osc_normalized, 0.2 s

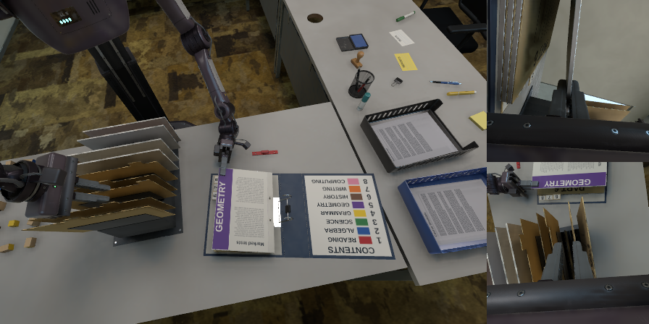R 660 -135 1149, 3 38 -93, 88 -45 -16, 13. L 610 148 819, 81 -58 1, 11 18 98, 4. Base. Camera 982 62 1616, -41 20 -89, 52 85 -5

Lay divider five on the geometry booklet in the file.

[0.019, -0.282, -0.029, -0.026, 0.022, 0.085, 0.76, 0.000, -0.002, 0.000, 0.000, 0.000, 0.000, 1.00, 0.000, 0.000, 0.000]
